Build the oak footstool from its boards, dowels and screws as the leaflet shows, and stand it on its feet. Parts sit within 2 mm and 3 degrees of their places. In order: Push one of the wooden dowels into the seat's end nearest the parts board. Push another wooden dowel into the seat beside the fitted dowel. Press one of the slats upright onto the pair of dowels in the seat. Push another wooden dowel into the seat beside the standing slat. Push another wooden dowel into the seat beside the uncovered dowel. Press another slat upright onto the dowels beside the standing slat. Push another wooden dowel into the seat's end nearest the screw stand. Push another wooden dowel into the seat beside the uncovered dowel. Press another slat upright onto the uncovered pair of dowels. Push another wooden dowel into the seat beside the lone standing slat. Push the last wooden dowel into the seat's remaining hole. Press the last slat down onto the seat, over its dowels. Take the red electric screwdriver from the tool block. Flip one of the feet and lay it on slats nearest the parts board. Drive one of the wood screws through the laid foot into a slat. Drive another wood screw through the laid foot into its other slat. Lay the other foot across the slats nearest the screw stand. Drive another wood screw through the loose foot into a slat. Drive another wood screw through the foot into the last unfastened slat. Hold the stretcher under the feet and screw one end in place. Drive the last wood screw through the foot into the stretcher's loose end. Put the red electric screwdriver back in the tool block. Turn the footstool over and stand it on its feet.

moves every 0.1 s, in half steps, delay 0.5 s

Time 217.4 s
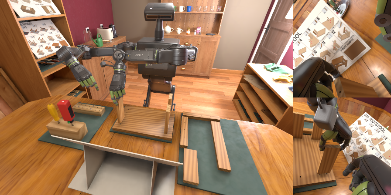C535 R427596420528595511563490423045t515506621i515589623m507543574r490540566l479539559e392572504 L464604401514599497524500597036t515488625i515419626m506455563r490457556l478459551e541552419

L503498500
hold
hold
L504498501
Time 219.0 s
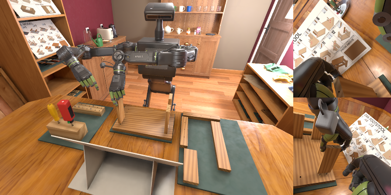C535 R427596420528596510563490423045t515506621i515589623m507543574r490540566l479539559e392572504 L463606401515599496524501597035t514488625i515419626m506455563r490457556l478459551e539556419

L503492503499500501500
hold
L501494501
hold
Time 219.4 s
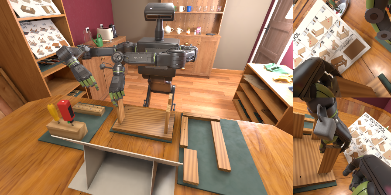C535 R427596420528596510563490423045t515506621i515589623m507543574r490540566l479539559e392572504 L463607401516599495524501597035t514487625i515419626m506455563r490457556l478459551e539557419

L500496503
hold
hold
L501498501
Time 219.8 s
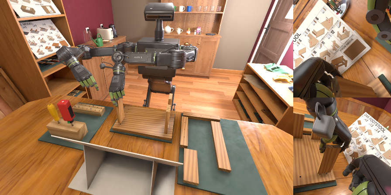C535 R427596420528595511563490423045t515506621i515589623m507543574r490540566l479539559e391572504 L463606401515599495524501597036t515488625i515419626m506455563r490457556l478459551e539556419

hold
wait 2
L503498503
L503500503
L504502501
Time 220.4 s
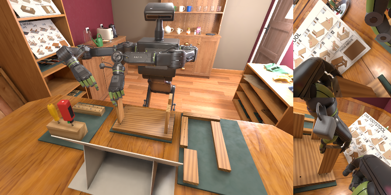C535 R427596420528596510563490423045t515506621i515589623m507543574r490540566l479539559e391572504 L463606401515599495524501597036t515488625i515419626m506455563r490457556l478459551e539556420

L503504500
L501504501
L503502503
hold
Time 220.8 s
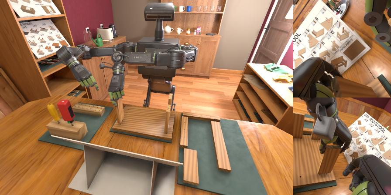C535 R427596420528596510563490423045t515506621i515589623m507543574r490540566l479539559e391572504 L463606402515599495524501597036t515488625i515419626m506455563r490457556l478459551e539556420

hold
hold
L501504501
L503506503
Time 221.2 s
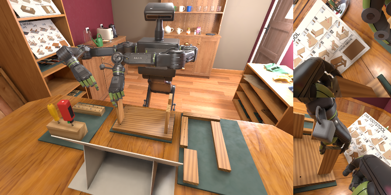C535 R427596420528596510563490423045t515506621i515589623m507543574r490540566l479539559e391572504 L463607401515599495524501597035t514488625i515419626m506455563r490457556l478459551e539557419

L503506503
L503508503
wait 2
R508498500 Lt502484498i501516498
R517498497 L503502503t501495500i501506500
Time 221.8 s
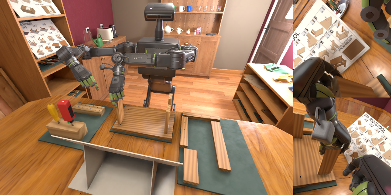C535 R427596420528596510563490423045t515506621i515589623m507543574r490540566l479539559e391572504 L463608401515599495524501597035t514488625i515419626m506455563r490457556l478459551e539557419

R525500496 L503482503t500501500i500499500
R531500496 L504456501t500503500i500497500
R535500495 L507444501502506504500t500505500i500496500
R538500495 L510450501504514507500t500507500i500494500m500501505r500502504l500500503
R539502493e501496490 L511470500505522510500t501505500i500497500m500502507r500501503l500501503
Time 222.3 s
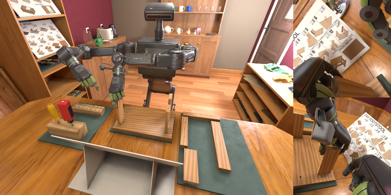C535 R428596420528595510563490423045t515506621i515589623m507543574r490540566l479539559e392572504 L463608401515599495523501597036t514488624i515418625m506455563r490457556l478459551e539557419

R539502493 L514488500507528512500t501502500m500501507r500502507l501502506
R537502493 L516498501507532512500m500500506e554508477
R534502493 L514498500508532515500r500500504l500500503
R530502495 L513498501508530515500r500500502l500500502
